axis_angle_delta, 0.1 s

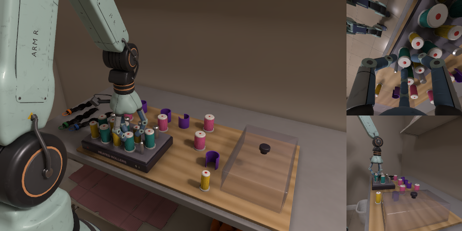R 339 1 123, 0 1 -100, 99 -13 0, 36, tips 0 -26 146, 22 13 146, -22 13 147. Base. Camera -235 -344 578, 81 27 -51, 32 -95 0

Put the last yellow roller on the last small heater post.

position: -0.3 -2.0 1.8; rotation: 0.00 0.01 1.00 2.3; gripper: 3.6; thumb: 0.0 0.0 0.0; index: 0.0 0.0 0.0; middle: 0.0 0.0 0.0
base: 0.0 0.0 0.0
